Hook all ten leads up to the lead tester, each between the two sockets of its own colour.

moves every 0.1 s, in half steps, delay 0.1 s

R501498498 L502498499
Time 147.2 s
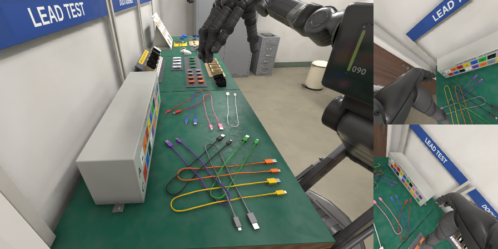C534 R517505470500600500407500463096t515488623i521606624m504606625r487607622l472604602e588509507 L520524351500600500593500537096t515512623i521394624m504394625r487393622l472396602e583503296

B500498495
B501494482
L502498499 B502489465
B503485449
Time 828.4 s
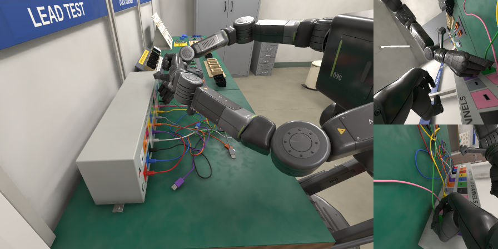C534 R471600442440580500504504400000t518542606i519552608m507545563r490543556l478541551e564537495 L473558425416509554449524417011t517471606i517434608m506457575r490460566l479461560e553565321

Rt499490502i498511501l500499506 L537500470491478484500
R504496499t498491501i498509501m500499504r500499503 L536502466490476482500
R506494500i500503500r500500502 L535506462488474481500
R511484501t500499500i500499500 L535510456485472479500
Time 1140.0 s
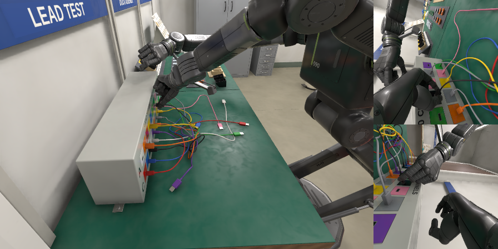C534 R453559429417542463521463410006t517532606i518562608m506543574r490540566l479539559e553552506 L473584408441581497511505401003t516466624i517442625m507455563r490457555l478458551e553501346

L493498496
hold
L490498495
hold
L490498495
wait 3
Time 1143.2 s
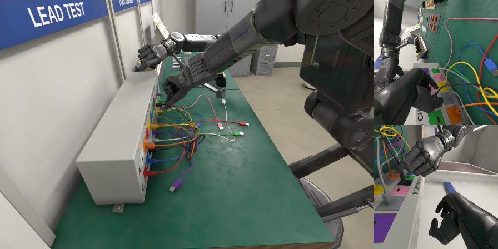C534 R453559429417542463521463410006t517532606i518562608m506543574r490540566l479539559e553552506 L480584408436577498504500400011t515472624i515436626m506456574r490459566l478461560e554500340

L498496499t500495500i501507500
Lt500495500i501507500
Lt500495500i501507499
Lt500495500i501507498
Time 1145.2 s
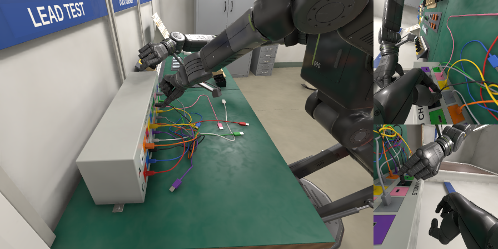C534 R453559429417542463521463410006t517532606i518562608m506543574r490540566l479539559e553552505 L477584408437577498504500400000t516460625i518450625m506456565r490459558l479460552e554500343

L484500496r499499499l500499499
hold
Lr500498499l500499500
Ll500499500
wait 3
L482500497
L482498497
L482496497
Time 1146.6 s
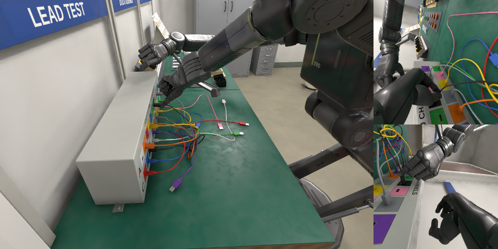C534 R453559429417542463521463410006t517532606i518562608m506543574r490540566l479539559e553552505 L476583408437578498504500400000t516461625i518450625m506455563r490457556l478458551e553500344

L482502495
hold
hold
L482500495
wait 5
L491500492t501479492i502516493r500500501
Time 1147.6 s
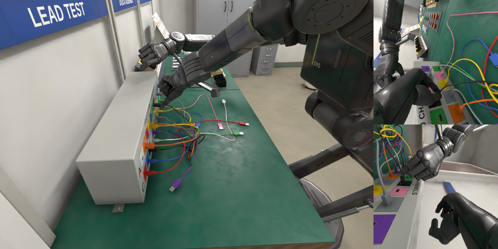C534 R453559429417542463521463410006t517532606i518562608m506543574r490540566l479539559e553552505 L476583408437577498504500400000t516461625i518450625m506455563r490457556l478458551e553500344

L500500492t500492496i500503498m500501505r500500503l501502503
L502500491t499508499i498488500m500500506r500504506l501502506
L502498493t500513499i498483500m500502508r500503508l501502507
L505496494t500515500i498483500
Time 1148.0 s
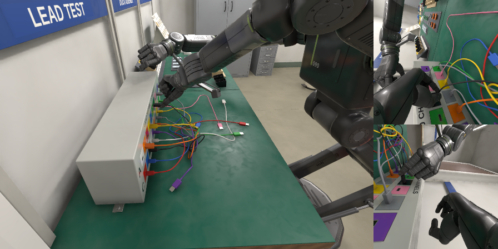C534 R452559429417542463521462410006t517532606i518562608m506543574r490540566l479539559e553552505 L476584408436577498504500400000t516463624i517444625m506456568r490459561l479460555e554500342

L514494498i499491500m500501504r500499503l500501503
L529484500t500503500i500498500r500500502
L542476500500498500500i500501500
L546472501500490500500t500499500m500499501
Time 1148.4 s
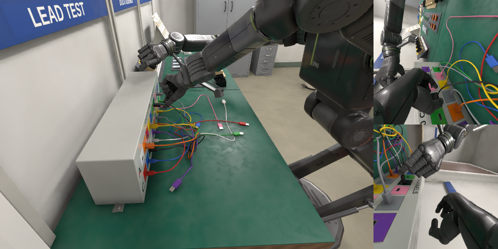C534 R453559429417542463521463410006t517532606i518562608m506543574r490540566l479539559e553552506 L480582407436577497504500400015t515475624i515432625m506457573r490460566l479461559e555499340

L546474501501480502500
L544476499499472502500
L544476499499470502500e515474502
L542476500499470502500e510486497
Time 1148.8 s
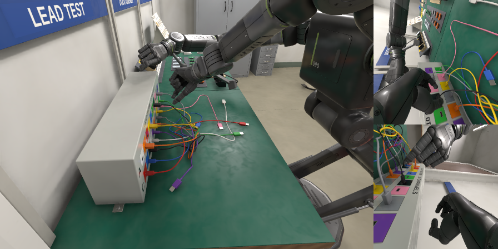C534 R453559429417542463521463410006t517532606i518562608m506543574r490540566l479539559e553552506 L488577407436576488518500402015t515474624i515432625m506457574r490460566l479461559e558493338

L541478498499468502500e504496493
L537482497499472502500e501500496
L531484499499478502500e498506494
L518492499501488502500
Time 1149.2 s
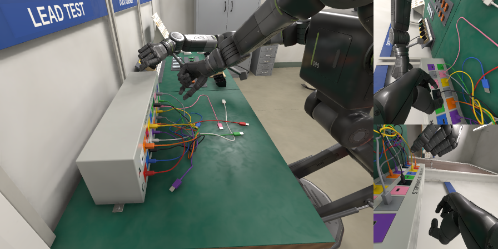C534 R453559429417542463521462410006t517532606i518562608m506543574r490540566l479539559e553552506 L496573407438575475537500407015t515474624i515432625m506457574r490460566l479461559e560491337

L508496498500494500500
hold
hold
hold
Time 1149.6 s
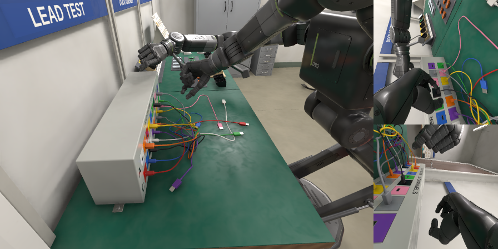C534 R453559429417542463521463410006t517532606i518562608m506543574r490540566l479539559e553552506 L497573407439574472541500409015t515474624i515432625m506457574r490460566l479461559e560491337

Lt500501501i500498501
Lt499509502i499489502
Lt499522502i499476502
Lt500531499i500469498
Lt501528497i501475496
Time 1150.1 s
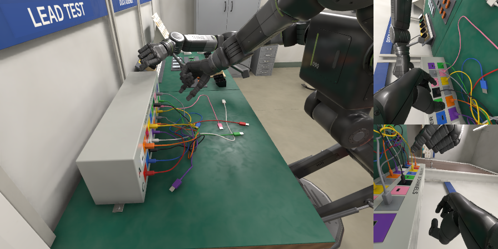C534 R453559429417542463521463410006t517532606i518562608m506543574r490540566l479539559e553552506 L497573407439574472541500409039t514489627i514413628m506457574r490460566l479461559e560491337

hold
Lt500508498
hold
hold
L508498498500492500500t500494501i500505501e493512498
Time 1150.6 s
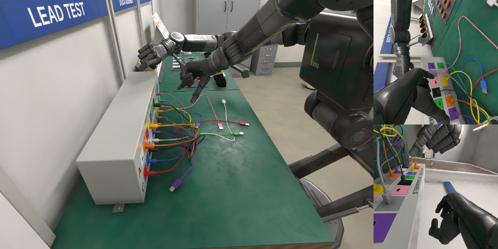C534 R453559429417542463521463410006t517532606i518562608m506543574r490540566l479539559e553552506 L497573407439574472541500409072t515512623i515395624m506457574r490460566l479461559e560491337

L513500496500482500500t500489501i500511501e489520497
L520504492502472499500t500486501i500512501e487520506
L522506491502466499500t500488498i500513495e485520513
L525504492502462499500t500489491i500513487e482524518
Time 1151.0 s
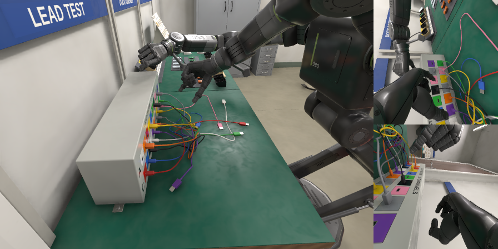C534 R453559429417542463521462410006t517532606i518562608m506543574r490540566l479539559e553553506 L499573406442575468548500412059t515504624i515404625m506457574r490460566l479461559e558494337

L527504492500460500500t501487483i501513483e479532519
L526506490500462500500i501510488e479536519
L524506491500462500500t500491491i501510495e479538519
L524506491502460499500t501490497i501509499e480538523
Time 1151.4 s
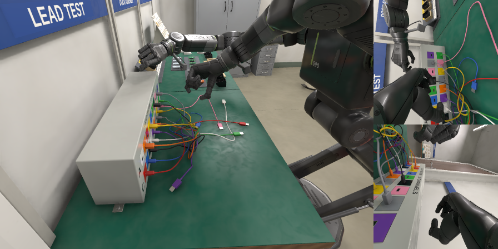C534 R453559429417542463521462410006t517532606i518562608m506543574r490540566l479539559e553552506 L504575404454575453571500430030t516485610i516423609m506457574r490460566l479461559e555499340

L524506491502460499500t501490499i501505500e483530528
L525506492501462498500t500497499i500503500e490514535
L525504492499462498500e493506538
L525504494500462500500t500501500i500501500
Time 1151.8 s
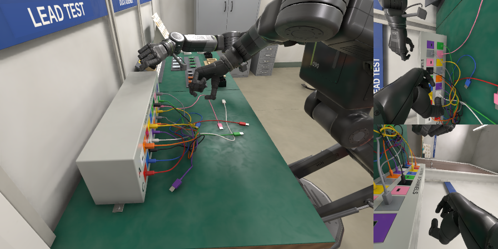C534 R453559429417542463521463410006t517532606i518562608m506543574r490540566l479539559e553552506 L509577402469576444587500451016t517475607i517431608m506457574r490460566l479461559e551505345

L527506494500462500500t500499500
L528508496502462499500t501497499i501505498m500500499r500500499l500500499
L529508498502462501500t500499500i500501500m500500501r500499500l501500500
L528508502502462501500t500497499i500503499m499500500
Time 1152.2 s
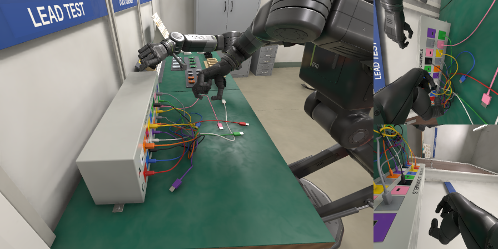C534 R453559429417542463521463410006t517532606i518562608m506543574r490540566l479539559e553553506 L514578401482577438596500473016t517476606i517432608m506457574r490460566l479461559e550507352

L528508502502462501500t500499501i499498501m500500501r500500501l500500501
L530508501502462501500e491534526
L530508501502462501500e489546520
L530510501502462499500i500499500e489552520
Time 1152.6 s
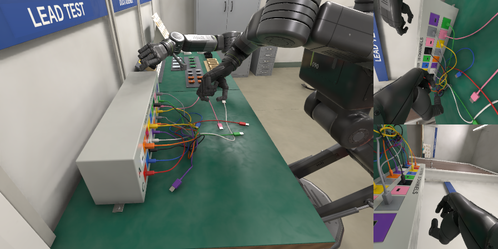C534 R453559429417542463521463410006t517532606i518562608m506543574r490540566l479539559e553552506 L521580401500578438600501502013t517473607i517434608m506457574r490460566l479461560e548512358

L528510502502462499500e495532525
L530510501502462501500e500508529
L530508501502462501500e505490530
L530508501502462501500e507484529
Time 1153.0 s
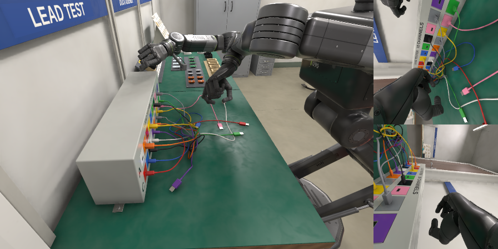C534 R453559429417542463521462410006t517532606i518562608m506543574r490540566l479539559e553552506 L527583402517579441596501528014t517473607i517433608m506457575r490460567l478461560e547518363

L530508501502462501500e506488527
L530508501504462501500e505492524
L530510501504462499500e504496520
L530512501502460499500e503500518
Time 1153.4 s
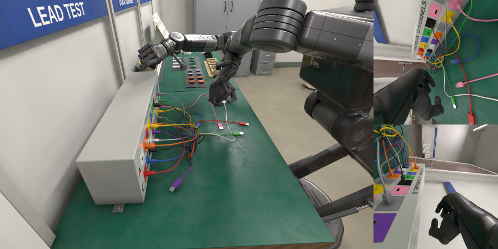C534 R453559429417542463521462410006t517532606i518562608m506543574r490540566l479539559e553552506 L534585403530580449585501552014t517473607i517433608m506457575r490460567l478461560e548516368

L532516503502460499500e502506520
L535516504501462502500e500512515
L539518503501462502500e499514511
L538520501501462502500e497518505
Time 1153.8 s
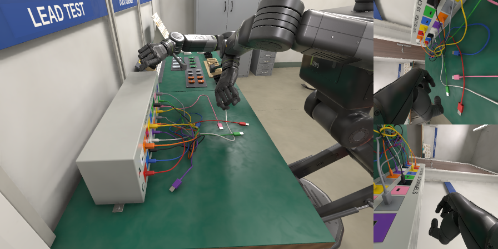C534 R453559429417542463521463410006t517532606i518562608m506543574r490540566l479539559e553552506 L540588405543581460568500573014t517473607i517433608m506457575r490460567l478461560e549516371

L536520502502462501500e496520499
L537520504502462499500
L537520504502464499500
L530524501500470500500e493538492
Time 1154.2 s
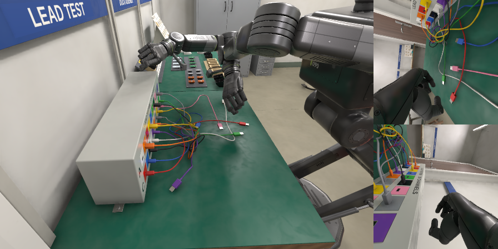C534 R453559429417542463521463410006t517532606i518562608m506543574r490540566l479539559e553552506 L548592406551582473546500589014t517473607i517433608m506457575r490460567l478461560e548520371

L523534499500478500500e493546492
L514540498500488500500e494550495
L506538498e497542497
L502522499501498502500
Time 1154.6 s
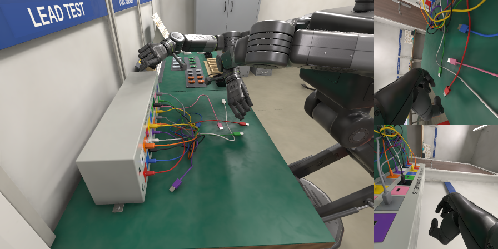C534 R453559429417542463521463410006t517532606i518562608m506543574r490540566l479539559e553552506 L552599407555582482531500595014t517473607i517433608m506457575r490460567l478461560e547528369

L502508499
hold
hold
hold
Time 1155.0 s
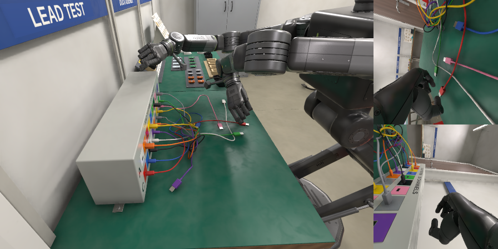C534 R453559429417542463521462410006t517532606i518562608m506543574r490540566l479539559e553552506 L552602407554582482530500595014t517473607i517433608m506457575r490460567l478461560e547531369

L503506497500498500500
L503514497500496500500
L503520497e500526494
L501518498500498500500
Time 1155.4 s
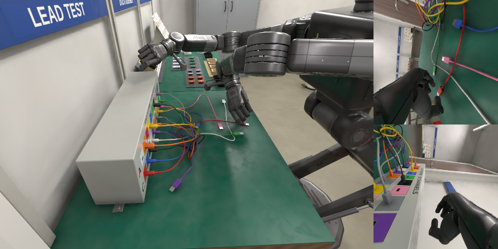C534 R453559429417542463521463410006t517532606i518562608m506543574r490540566l479539559e553552506 L552604407555582483529500596014t517473607i517433608m506457575r490460567l478461560e547532369

L501516498
L502512499
L502508499
L502506499
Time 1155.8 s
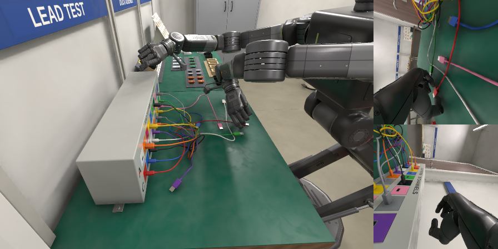C534 R453559429417542463521462410006t517532606i518562608m506543574r490540566l479539559e553552506 L553607407555582483528500596014t517473607i517433608m506457575r490460567l478461560e547536369

hold
Lt501501500
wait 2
Lt501496501i500504501
hold
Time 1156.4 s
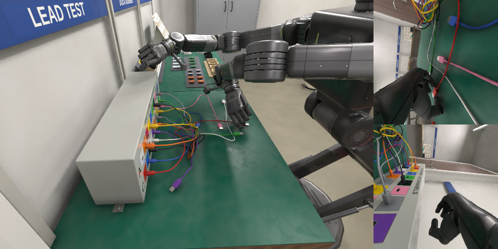C534 R453559429417542463521463410006t517532606i518562608m506543574r490540566l479539559e553552506 L552608407555582483528501596014t516474606i517433607m506457575r490460567l478461560e547536369

L501504498502500499500t501496500
L504504499t501497500i501505500
Li501505500
hold
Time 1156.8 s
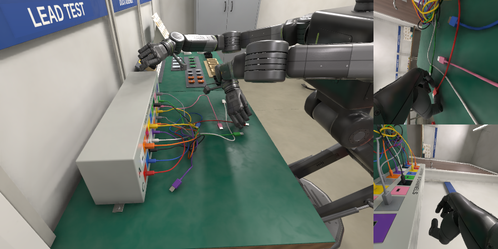C534 R453559429417542463521463410006t517532606i518562608m506543574r490540566l479539559e553552506 L552608406555582484528501596009t517470606i517435608m506457575r490460567l478461560e547536369

Lt501498500i501505500
hold
Lt500498500i500505500
Lt501501500i500501500r500500499
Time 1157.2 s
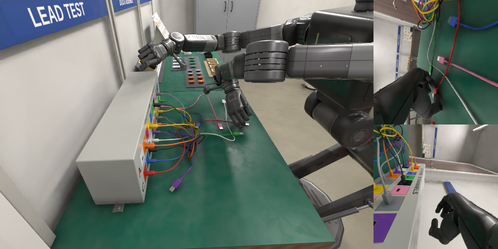C534 R453559429417542463521462410006t517532606i518562608m506543574r490540566l479539559e553552506 L552608406555582484528500596005t517468606i518439607m506457575r490460567l478461560e547536369

Lt501497498i501504498m500500498r500500498l501499498
L504504499t501493497i501507497m500500497r500500497
Lt501492497i501508497m500500497r500500497l501500497
Lm500500497r500500497l501500497
Lt501492497i501509497m500500497r500500497
